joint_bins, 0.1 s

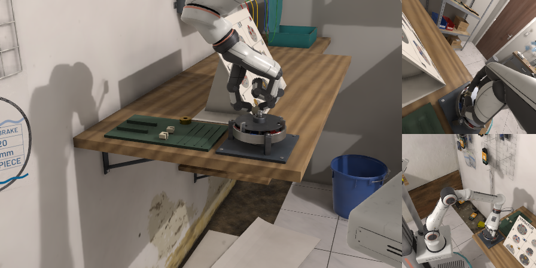R joints -8 27 95 -58 105 112, 559 -39 73, 1 -1 -100, -62 -79 0, 5, tips 24 48 154, 25 84 157, 9 64 90, -15 60 80, -31 59 73. Torso joints 491. Base. Camera -137 880 473, 65 -67 -37, -72 -69 -1

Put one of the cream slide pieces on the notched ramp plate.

126 127 131 126 124 136 0 128 128 128 128 128 128 128 128 128 128 128 128 128 128 128 128 128 128 128
